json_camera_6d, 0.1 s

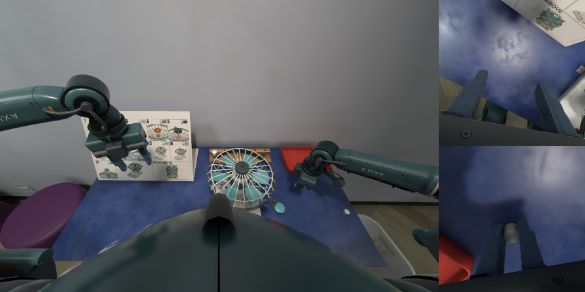R 320 162 600, 0 68 74, -51 63 -58, 17. L -241 50 422, 0 68 74, 94 -24 22, 57. Base. Head 0 48. Camera 1387, 0 -67 -74
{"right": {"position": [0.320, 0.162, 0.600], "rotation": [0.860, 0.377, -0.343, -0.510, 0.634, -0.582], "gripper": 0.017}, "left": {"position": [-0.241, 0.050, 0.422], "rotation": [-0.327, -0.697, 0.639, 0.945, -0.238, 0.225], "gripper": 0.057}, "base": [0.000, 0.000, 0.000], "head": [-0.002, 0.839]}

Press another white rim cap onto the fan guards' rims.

{"right": {"position": [0.305, 0.125, 0.569], "rotation": [0.919, 0.291, -0.265, -0.394, 0.678, -0.621], "gripper": 0.000}, "left": {"position": [-0.241, 0.050, 0.422], "rotation": [-0.327, -0.697, 0.638, 0.945, -0.238, 0.225], "gripper": 0.057}, "base": [0.000, 0.000, 0.000], "head": [-0.003, 0.838]}
